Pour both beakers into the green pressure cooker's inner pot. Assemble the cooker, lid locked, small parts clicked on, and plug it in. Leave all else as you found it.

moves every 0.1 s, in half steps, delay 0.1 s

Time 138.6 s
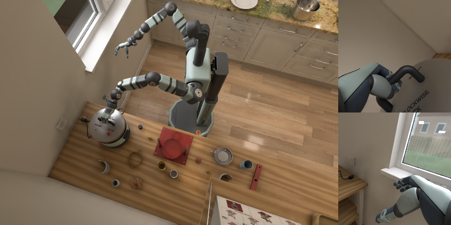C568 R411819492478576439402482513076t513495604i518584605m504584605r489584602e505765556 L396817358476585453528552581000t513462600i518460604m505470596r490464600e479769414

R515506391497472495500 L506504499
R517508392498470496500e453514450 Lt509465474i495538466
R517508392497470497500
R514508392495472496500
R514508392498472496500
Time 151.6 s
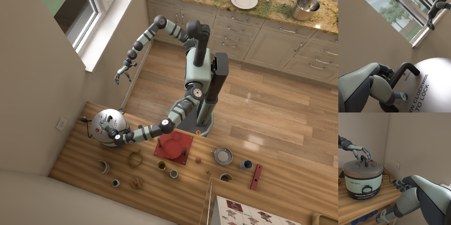C568 R420820440510577437406486468076t513495604i518584605m504584605r489584602e486766526 L398821357464584541566554448042t512488604i518434605m503434605r490433602e500791345

R501464636507534514500 L531442484497502500500t500503500
R504464639508536515500 L537434499490504502500t501498500
R503466635508536515500 L545446543478512505500t501496500
R500466632508536515500 L551464586464518509500
R498468634508536515500e556494557 L553480614456522513500
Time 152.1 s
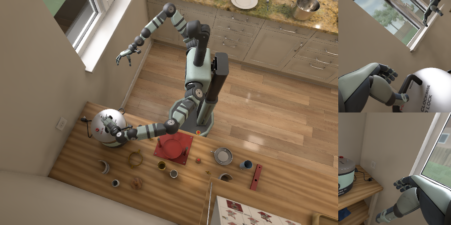C568 R418812474481580443403474496076t513495604i518584605m504584605r489584602e502758545 L406809360464587534561550439045t513491604i518433605m503433605r490432602e506784342

R500468635508536515500 L556490624453524516500e534464497
R498468634507536514500 L557500625452524520500
R499468629507534514500 L556510617455524523500
R498468618507532514500 L552514600462520521500
R499474601508528512500 L543514580470516517500
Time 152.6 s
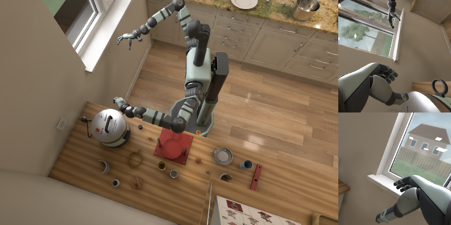C568 R416804505457579457410463521076t513495604i518584605m504584605r489584602e517757558 L418809387454589508542529414044t513490604i518433605m503433605r490432602e516775341

R500482575505522509500 L529508556478510511500
R500488547503516505500 L517504532486506507500
R501494521502508504500 L508500515
L505500504499502502500
hold
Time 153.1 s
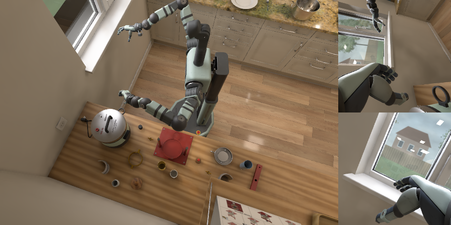C568 R415800523445577469418455535076t513495604i518584605m504584605r489584602e523758562 L425811400446584496533517407044t513490604i518433605m503433605r490432602e517771342

hold
hold
hold
R501500498 L501500498
L500502497
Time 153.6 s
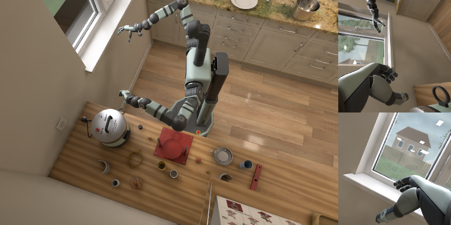C568 R416800523445577469418455535076t513495604i518584605m504584605r489584602e523758562 L425811400446584497532517407044t513490604i518433605m503433605r490432602e517771342

hold
R501498498
hold
hold
Rm500498500
